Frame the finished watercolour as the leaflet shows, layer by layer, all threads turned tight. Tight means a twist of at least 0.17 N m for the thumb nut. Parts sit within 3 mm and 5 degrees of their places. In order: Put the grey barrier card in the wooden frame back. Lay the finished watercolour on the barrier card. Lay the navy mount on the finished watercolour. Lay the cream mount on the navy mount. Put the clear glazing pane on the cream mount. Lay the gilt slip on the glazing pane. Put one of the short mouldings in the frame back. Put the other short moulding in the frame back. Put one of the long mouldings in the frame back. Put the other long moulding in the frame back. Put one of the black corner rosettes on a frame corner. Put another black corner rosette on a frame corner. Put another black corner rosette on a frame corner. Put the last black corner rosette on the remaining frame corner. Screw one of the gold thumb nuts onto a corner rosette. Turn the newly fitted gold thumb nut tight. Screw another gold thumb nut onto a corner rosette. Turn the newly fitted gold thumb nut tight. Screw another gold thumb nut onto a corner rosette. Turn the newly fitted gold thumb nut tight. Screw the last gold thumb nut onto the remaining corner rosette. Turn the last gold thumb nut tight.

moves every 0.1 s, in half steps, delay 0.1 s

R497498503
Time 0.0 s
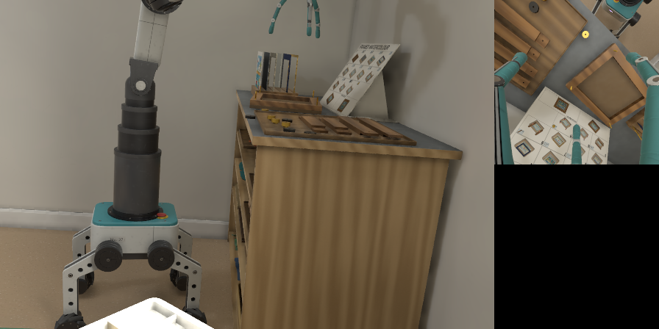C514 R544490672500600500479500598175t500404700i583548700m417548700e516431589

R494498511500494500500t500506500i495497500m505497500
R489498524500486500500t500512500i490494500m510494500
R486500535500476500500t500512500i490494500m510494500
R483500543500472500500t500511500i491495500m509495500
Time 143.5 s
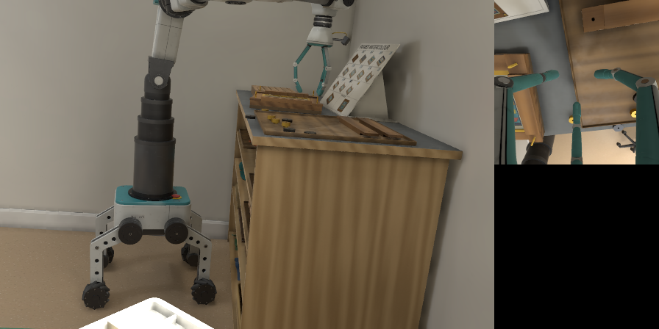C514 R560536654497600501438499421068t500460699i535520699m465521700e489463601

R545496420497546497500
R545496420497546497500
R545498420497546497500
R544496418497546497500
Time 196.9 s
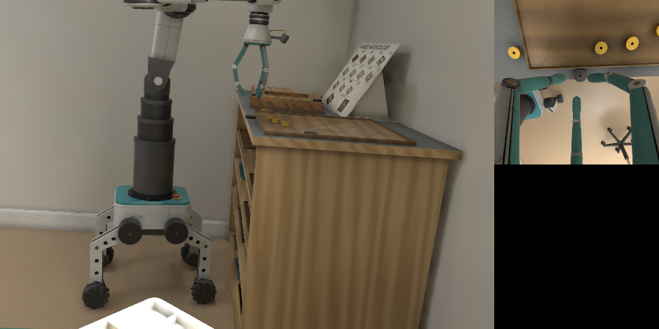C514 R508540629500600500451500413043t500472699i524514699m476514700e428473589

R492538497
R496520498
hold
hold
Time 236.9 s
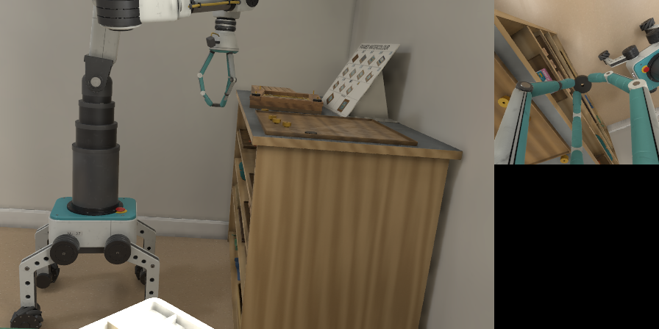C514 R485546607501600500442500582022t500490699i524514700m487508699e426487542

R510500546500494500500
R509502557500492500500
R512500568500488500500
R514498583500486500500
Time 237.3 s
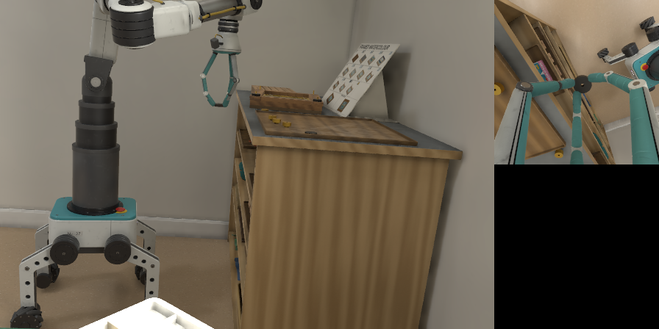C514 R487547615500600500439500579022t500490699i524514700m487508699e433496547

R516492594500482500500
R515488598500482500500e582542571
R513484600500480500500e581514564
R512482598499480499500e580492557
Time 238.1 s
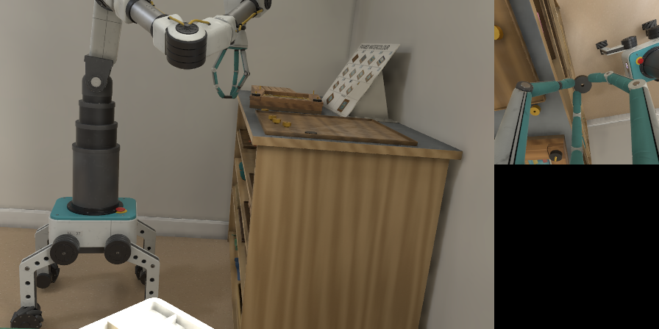C514 R492543647500600500422500563022t500490699i524514700m487508699e462507570

R497456629500464500500e586460595
R491450637500458500500e587454608
R487446635501456499500t501507497i478489492m518497494e578446608
R484450618501458499500e565434590
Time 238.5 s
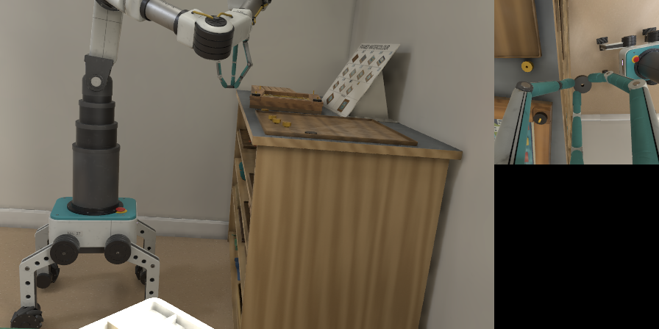C514 R492536669500600500410500544022t500490699i524514700m487508699e477500587

R484456594503464500500e547424563
R486464570501470501500e534420539
R488470555501476501500e525418526
R493474542500480500500e518420516
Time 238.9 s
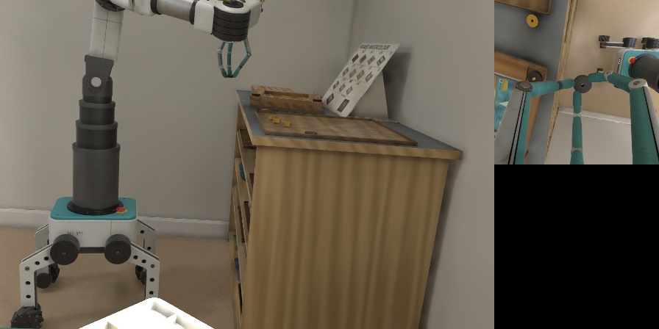C514 R490529685500600500403500525022t500490698i524514699m487509699e487488601

R495478532501482499500e511424506
R499480523501484499500e506430500
R501482516501488501500t501507498i477491493m518496494e502436496
R505484509501492501500e497442491
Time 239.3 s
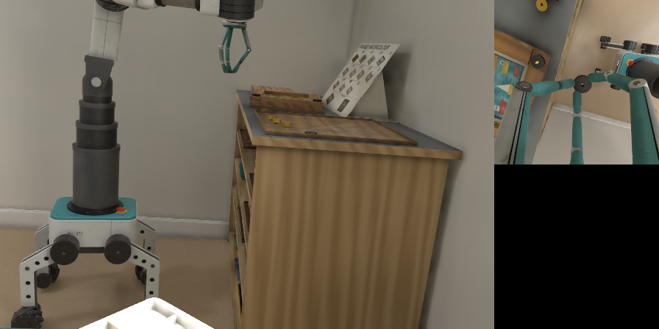C514 R490526690501600500401501515022t500490698i524514699m487509699e490475604

R507486504501494501500e495448488
R508488500500494500500e495458488
R507488499e495462488
R507490499e495470488
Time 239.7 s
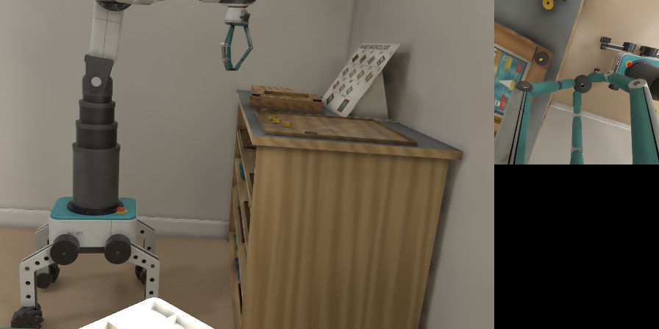C514 R491524690500600500401500511022t500490698i524514699m487508699e490465603

R506490497e495476488
R503492497e495484488
R501496499500498500500e496490490
R500496500e497496494
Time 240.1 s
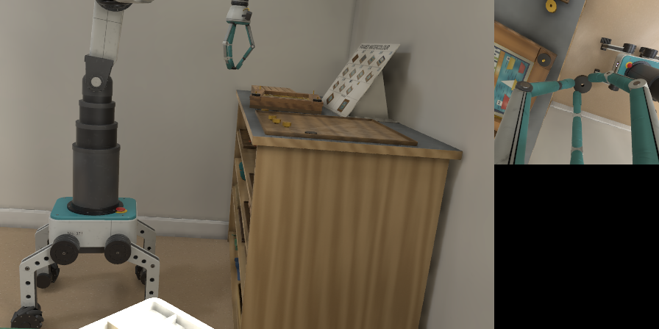C514 R493522690500600500401500510022t500490698i524514699m487508699e489461602

hold
hold
hold
hold
B508500500
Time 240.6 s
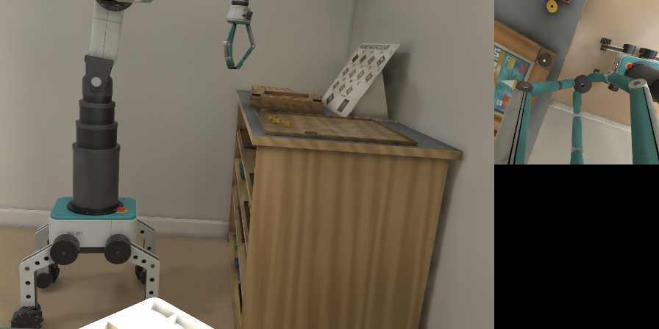C514 R493522690500600500400500509022t500490698i524514699m487508699e489460602

B521500500
B537500500
B549500500
B558500500
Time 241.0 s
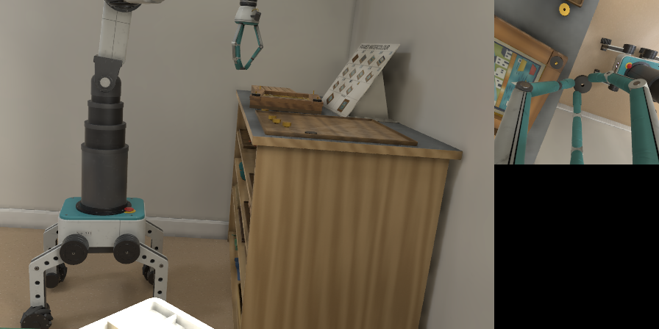C514 R502522692500600500400500509022t500490698i524514699m487508699e497460604

B562500500
B561500500
B556500500
B546500500
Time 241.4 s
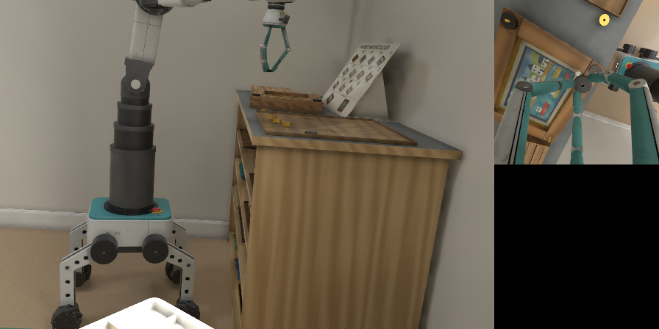C514 R527522697500600500400500509022t500490698i524514699m487508699e520460609

B532500500
B515500500
hold
hold
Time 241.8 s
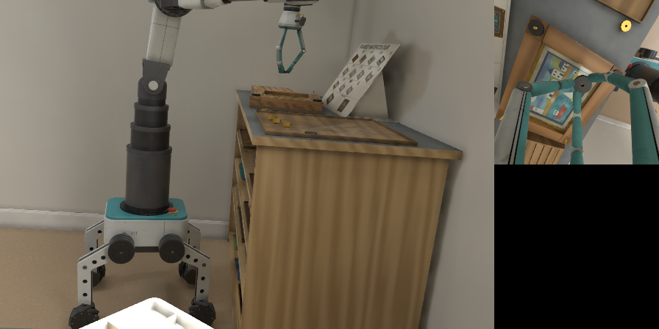C514 R538522699499600500400499509022t500490698i524514699m487508699e534460612

hold
hold
hold
hold
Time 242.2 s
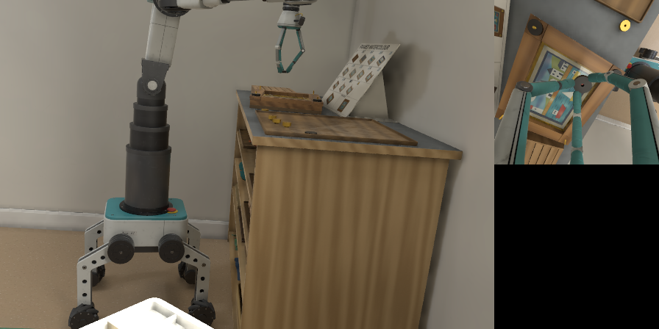C514 R537522699500600500400500509022t500490698i524514699m487508699e534460612

R507500516
R517504530
R533510556
R547516577
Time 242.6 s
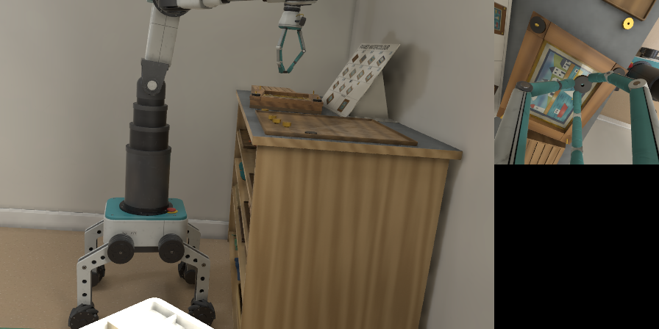C514 R539523702499600500400500509022t500490698i524514699m487508699e534460613

R560520597
R568522609
R572522613
R572524613
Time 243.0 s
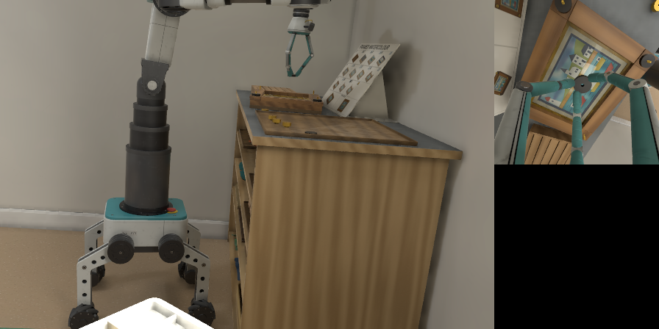C514 R549526718499600500400499509022t500490698i524514699m487508699e538461628

R572524613
R572524613
R574522614502500496500
R574522614
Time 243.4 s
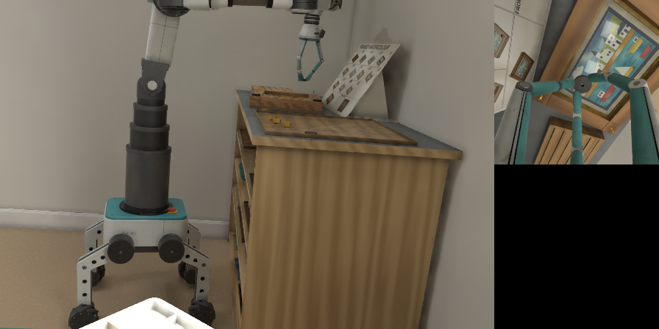C514 R562531736498600499400498509022t500490698i524514699m487508699e539463649

R568520609
R560520597
R541516568
R524514540
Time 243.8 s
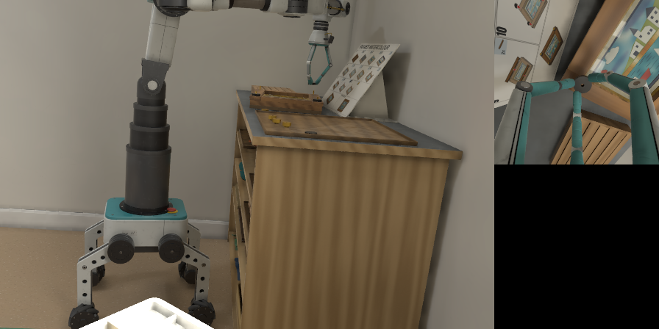C514 R574535754499600499400499509022t500490698i524514699m487508699e535465672

R511512517
R505512506
R500514503
R499512501
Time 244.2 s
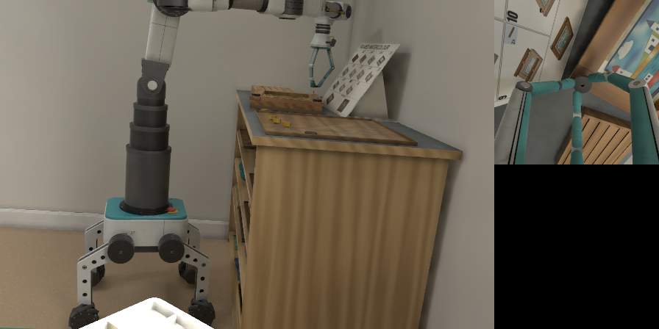C514 R577537758500600500400500509022t500490698i524514699m487508699e532466680

R497508500
hold
hold
hold
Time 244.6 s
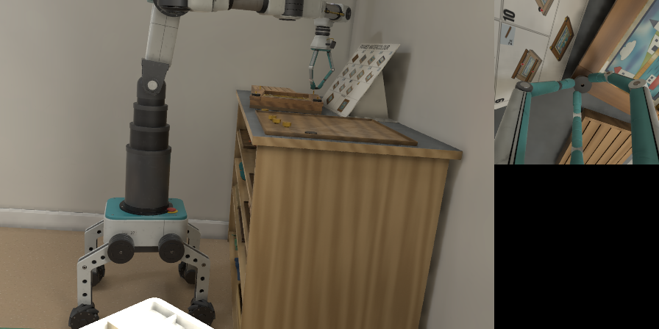C514 R577539758500600500400500509022t500490698i524514699m487508699e532467680

hold
R496500501
R494500503
R494504503
R496506501
R496506501
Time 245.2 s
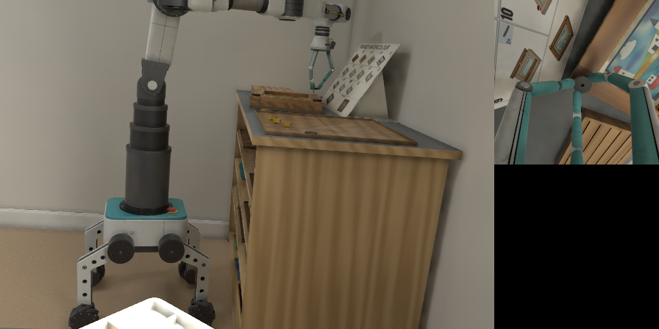C514 R576539758500600500400500509022t500490698i524514699m487508699e532467680

R497506500
R497504500
R497504500
R497504500
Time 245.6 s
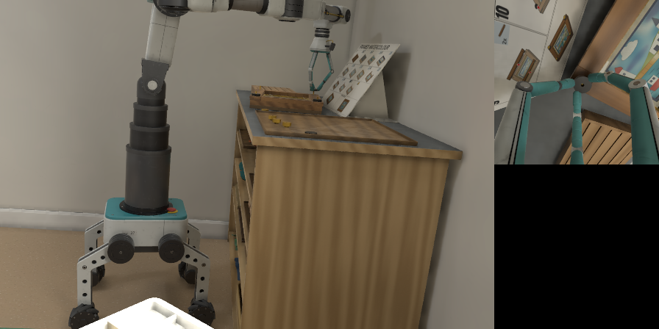C514 R576541758500600500400500509022t500490698i524514699m487508699e532468679

R496504501
R496506501
R496508501
R497512500
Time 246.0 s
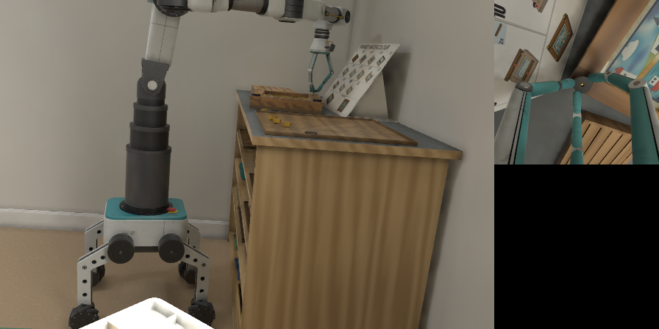C514 R576542758500600500400500509022t500490698i524514699m487508699e532469679

R497512500
R497512500
R499512501
R499514501
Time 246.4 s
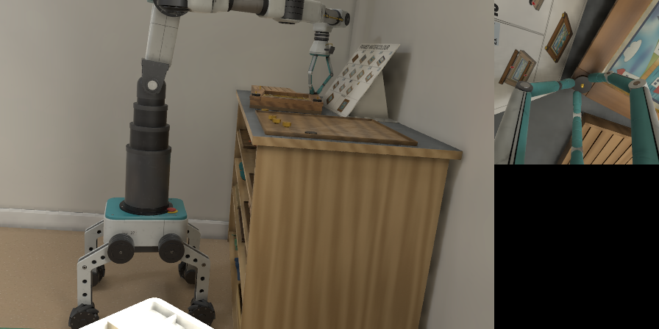C514 R576544758500600500400500509022t500490698i524514699m487508699e532470679

R497498500
hold
hold
hold
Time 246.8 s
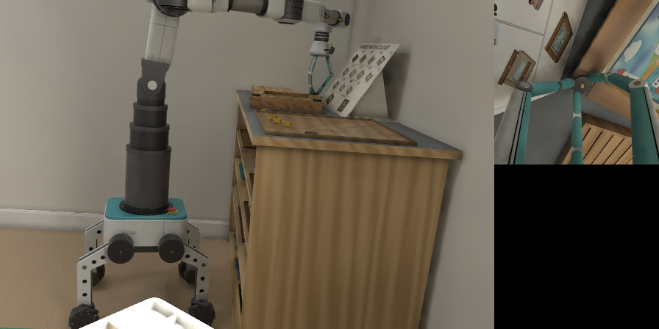C514 R576544758500600500400500509022t500490698i524514699m487508699e532470680

hold
hold
R497498503t501505499i480493495m516496495
Rt500502499i492497498m507498498
Rt500499500i501500500m499500500
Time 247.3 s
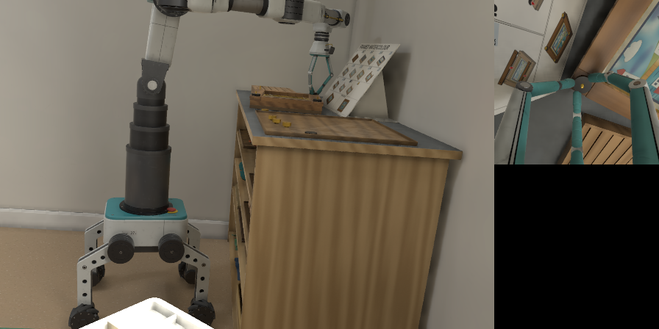C514 R576544758500600500400500509023t500490699i524514699m487508699e532470679

Rm499501500
Rt500498500i501501500m499501500
Rt500498500i501501500m498502500
Rt500495500i503503500m496503500
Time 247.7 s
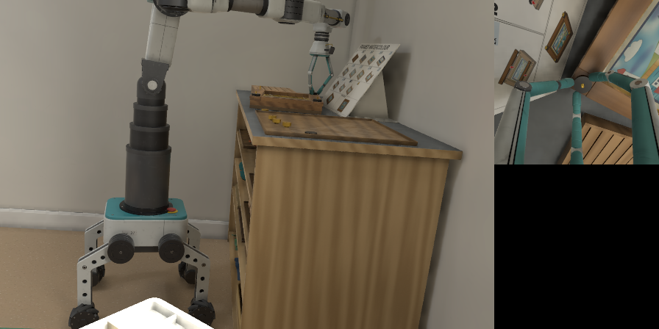C514 R576544758500600500400500509027t500488699i526515699m485509699e532470680

Rt500485500i510506500m489506500
Rt500480501i516510500m486507500
Ri516509500
Ri512507500
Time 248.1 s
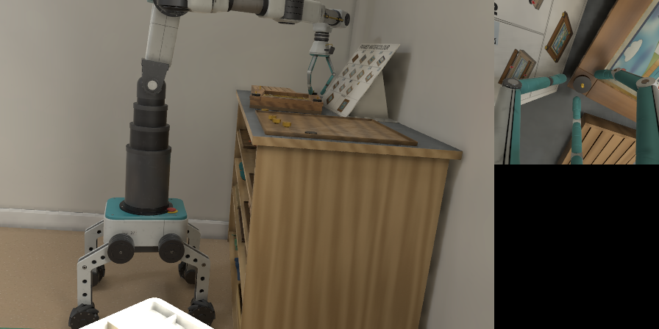C514 R576544758500600500400500509057t500470699i538522699m473516699e532470680

Rt500498500
Rt500499500i498498500
Ri495497500
Ri494496500
Ri495497500
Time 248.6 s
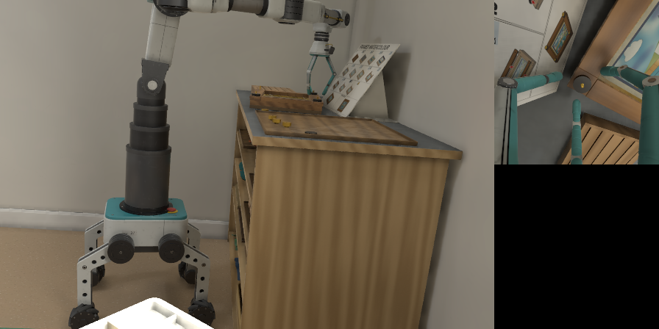C514 R576544758500600500400500509066t500466700i543525699m470517699e532470680

hold
hold
hold
Ri499499501
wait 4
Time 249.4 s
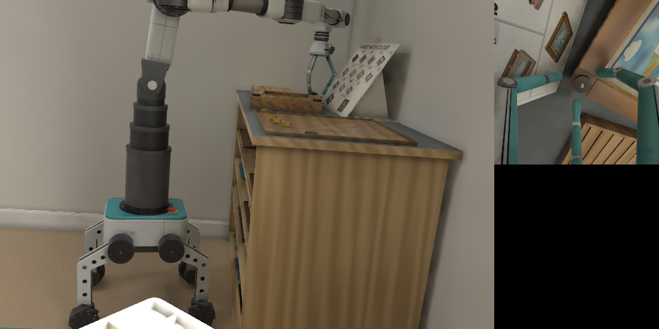C514 R576544758500600500400500509062t500466700i539522700m470517699e532470680

Ri501500500
hold
hold
hold
Ri501501500
hold
hold
hold
hold
Ri502501500
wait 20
R497498500
R497482500
R497464500
R497452500i499500500
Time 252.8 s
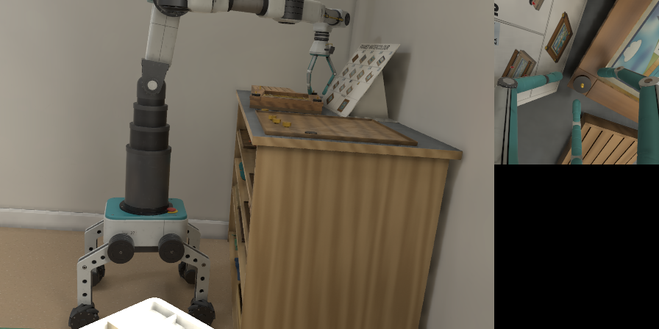C514 R576543758500600500400500509064t500466700i540523700m470517699e532470680

R496454496i498499500
R496466490i496498500
R495476480500502500500i496497500
R492486453i496497500
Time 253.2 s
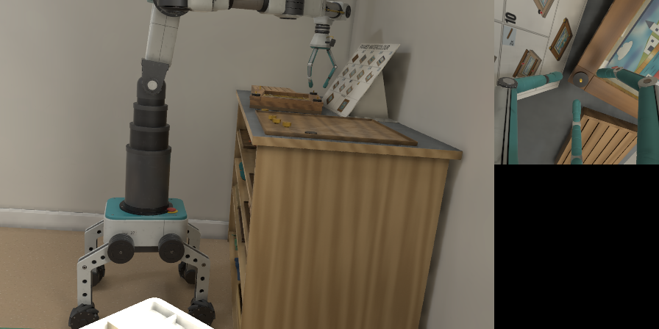C514 R576536757500600500400500509062t500466700i538522700m470517699e532466678

R486492420500506500500i496497500
R481496389500506500500i496498500
R478496370500508500500i496498500
R477498363500508503500i496498500
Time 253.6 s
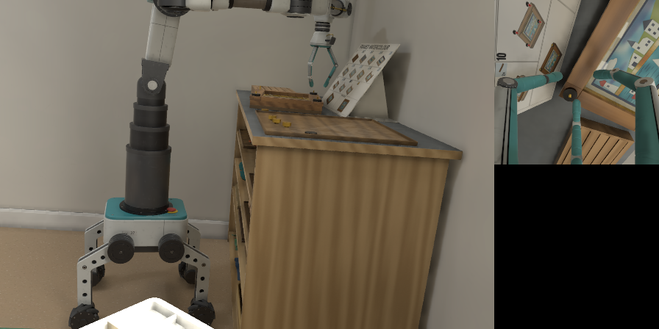C514 R574535743501600500401501512058t500466700i533519700m470517699e537465664

R475498362500508503500
R477498363500508503500
R475498365499508501500
R475498365499508501500
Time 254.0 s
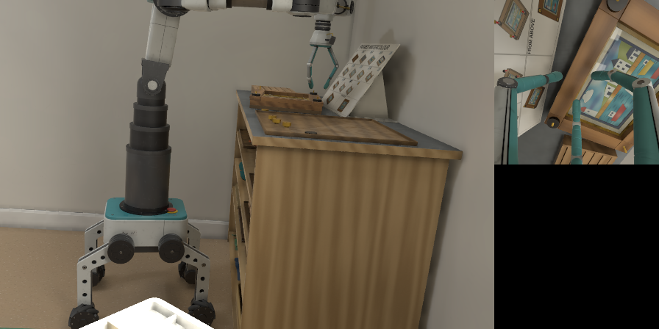C514 R571535720501600501401501517056t500466700i530517700m470517699e539466638

R477498363497508503500
R477498363497508503500
R478498365499508501500
R476498366499508501500
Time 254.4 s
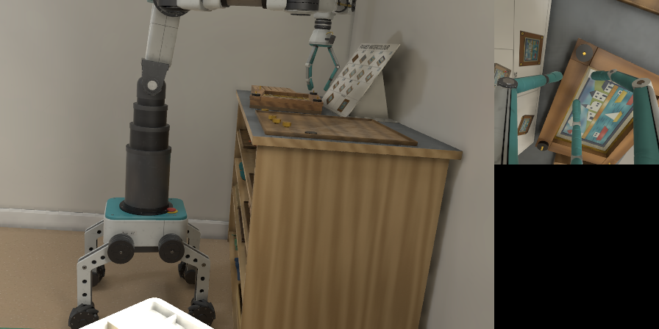C514 R567535697501600500402500521056t500466700i530517700m470517699e535466616

R478498365499508501500
R477498363499508501500
R477498363499508501500
R477498363499508501500e426500391
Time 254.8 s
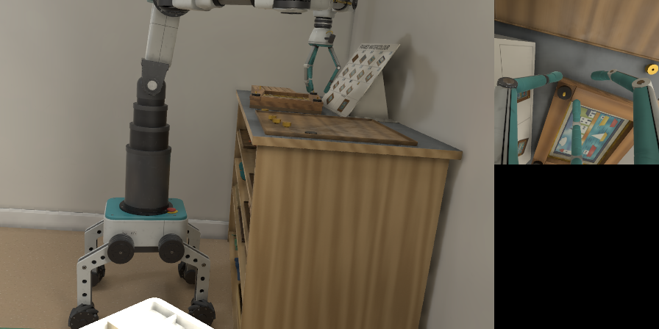C514 R563535673501600500403500526056t500466700i530517700m470517699e527467595

R478498365499508501500e422498398
R478498365499508501500
R476498366499508501500
R475496365499508501500
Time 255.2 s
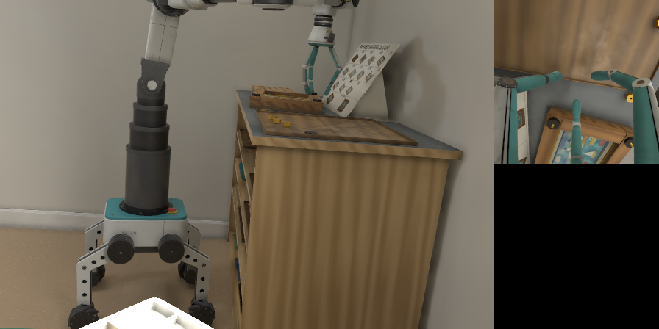C514 R560535650500600500405500530056t500466700i530517700m470517699e514467577

R477496363500508500500
R477496363500508500500
R478498365500508500500
R478498365499508501500
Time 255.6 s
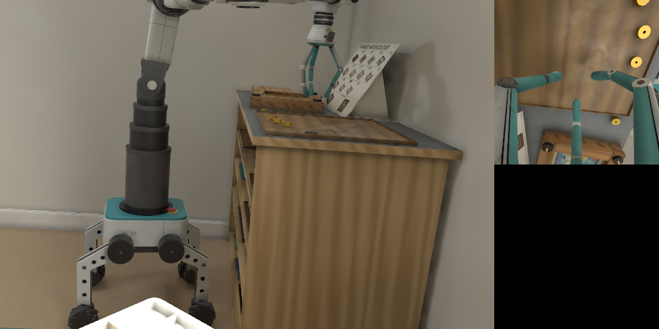C514 R556535627500600501406500535056t500466700i530517700m470517699e497468563

R478498365499508501500
R478496365497508500500
R477496363499508499500
R478498365499508499500
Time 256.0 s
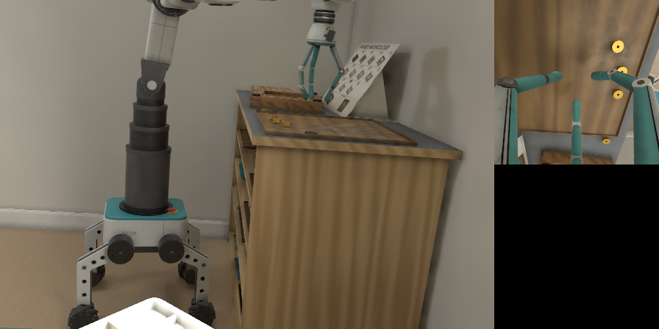C514 R553535604500600501408500539056t500466700i530517700m470517699e481469554

R477498363500508500500
R478500368499508501500
R478502370499508501500e438504484
R481512389497508500500e452506487
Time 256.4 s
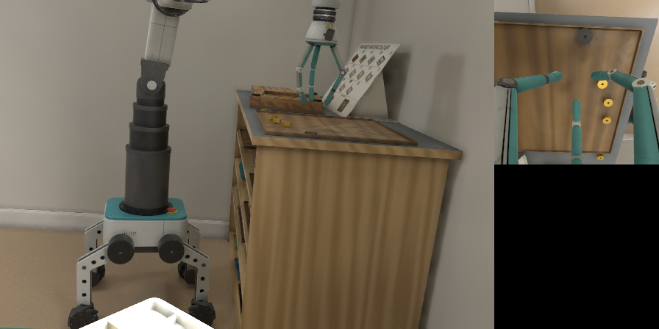C514 R549536581500600501410499543056t500466700i530517700m470517699e467469549

R485526413e464506490
R489540444499504499500e478506494
R491552467
R495550483
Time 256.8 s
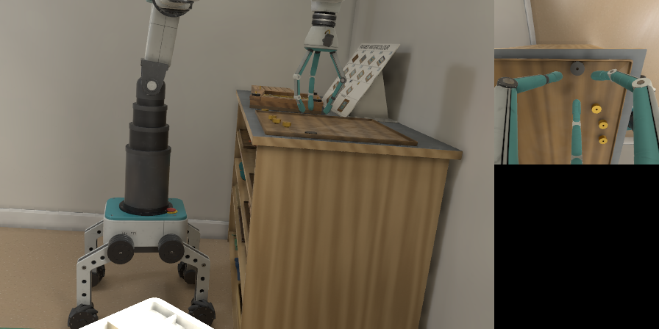C514 R547541566500600500411500546056t500466700i530517700m470517699e459469547

R496538493
hold
R497506503
hold
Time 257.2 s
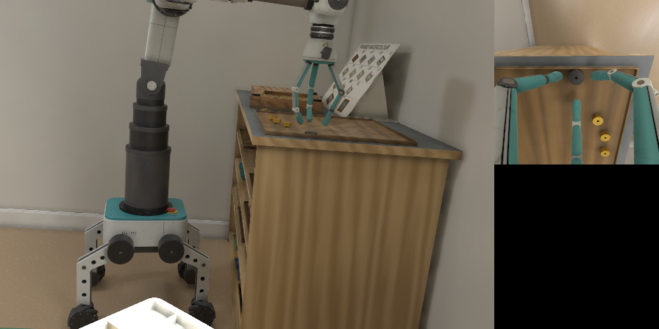C514 R546547564500600500412500547056t500466700i530517700m470517699e458470547

hold
hold
R499506501t500502500i498499500m501499500
R499518501t500505500i495497500m504498500
R499530501t500505500
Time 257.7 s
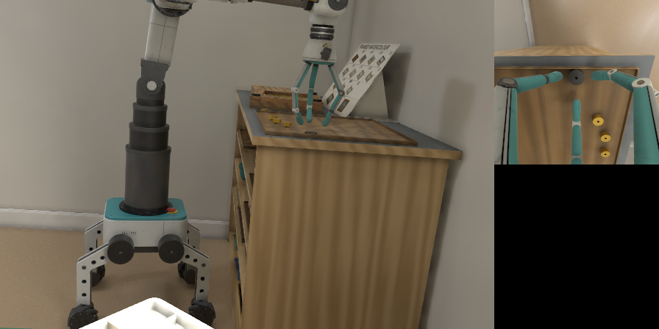C514 R546548565500600500412500547055t500466700i530517700m470517699e458470547

R499532501t500505500i495497500m504498500
R497526503t500502500i498499500m501499500
R497516503t500510497i487493496m512493497
R497508503t500501500i499500500m502499500
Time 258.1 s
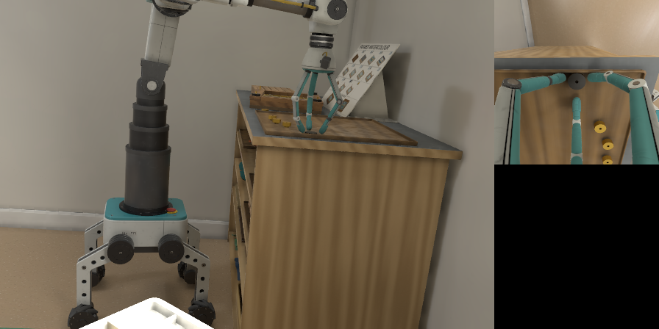C514 R547553564500600500412500547044t500472700i524514700m474515699e459470547

hold
Rt500495502i506503502
hold
hold
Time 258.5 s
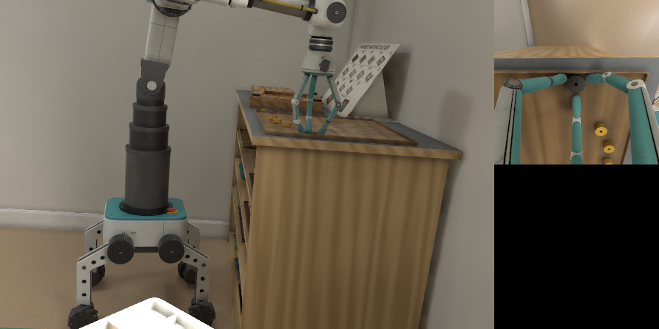C514 R547554565500600500412500547039t500474700i522513699m477513699e459470547

Rt500505500i496498500m504498500
hold
R499498501t500506500i496497500m504498500
Rt500505500i496497500m504498500
Rt500505500i496497500m504498500
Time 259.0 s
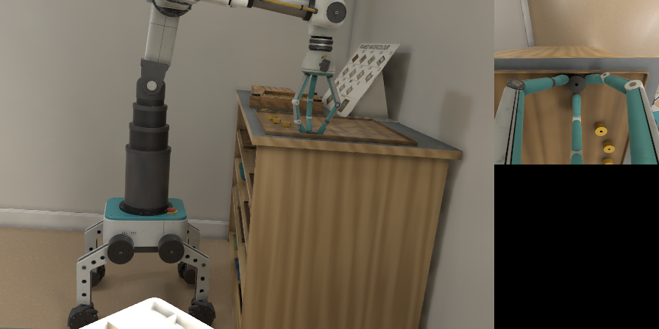C514 R547554565500600500412500547031t500478700i519511699m480511699e459470547

Rt500501500i500499500m504498500
Rt500503499i496498499m503498499
Rt500509497i490494496m509494497
Rt500514495i483490494m515491494
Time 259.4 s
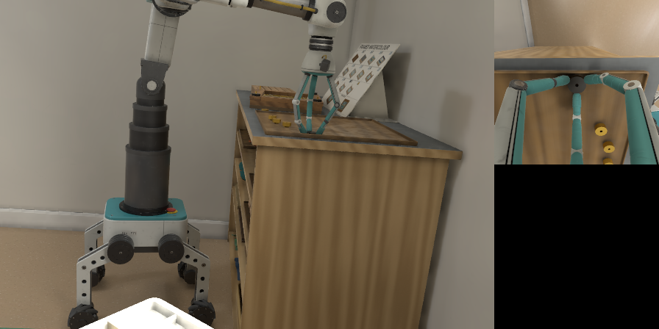C514 R547554565500600500412500547028t500480700i518511700m483510700e459470547

Rt500515495i482489493m516490494
R499488501m516490494
R499472501t500513496
R497446503i482489493m516491494
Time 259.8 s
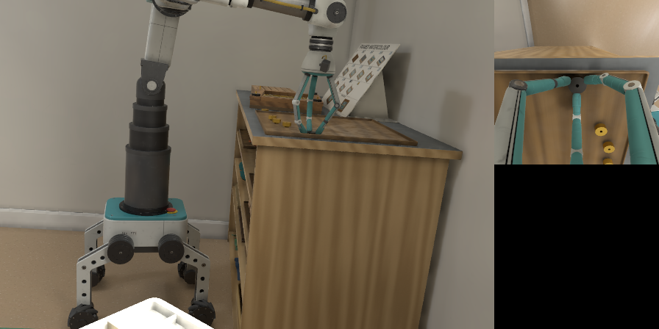C514 R547554565500600500412500547025t500482699i517510699m484510699e459470547

R497418503
R497410508
R495420515
R493442531
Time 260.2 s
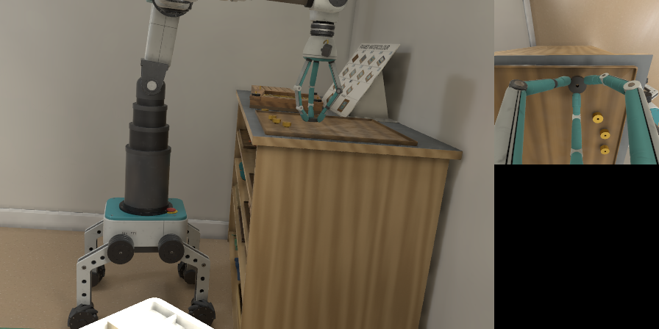C514 R547543565500600500412500547025t500482699i517511699m484509699e458469547

R491460549
R487476577i482488493m517492494
R483486608
R480494631
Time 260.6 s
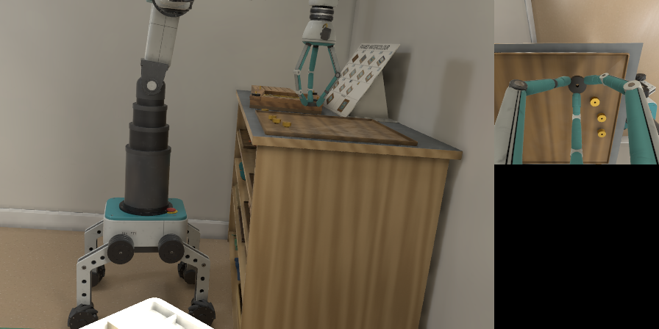C514 R546536572500600500412500547025t500482699i517510699m484509699e459469547

R478496641
R477498642
R477498642
R478498644
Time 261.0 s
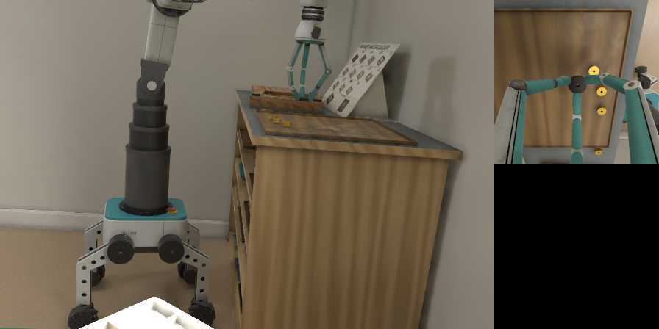C514 R543535594500600500412501547025t500482699i517510699m484510699e466469549

R478496644
R478498644e584496531
R477498642e589494540
R477496642e595490546
